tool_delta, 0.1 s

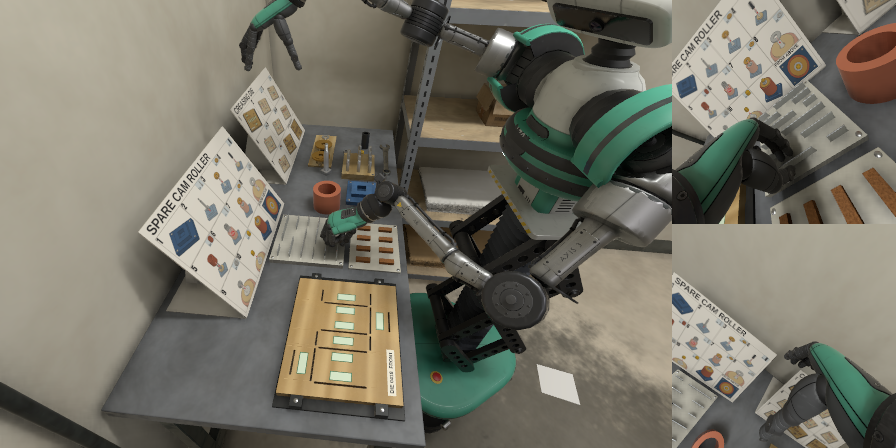R -141 224 785, 3 100 -1, -100 3 1, 96, tips 15 -12 123, 21 106 124, 4 106 125, -13 107 122, -28 104 102. L 23 622 599, -9 100 -1, 99 9 -8, 12, tips 15 -33 124, 23 -60 125, 6 -60 125, -10 -40 66, -22 -39 60. Base. Camera 657, 2 68 73, 100 -3 0

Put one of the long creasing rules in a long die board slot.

L500501502500500500499t500499500i500501500m500500500r500500499l500500500 B500500500
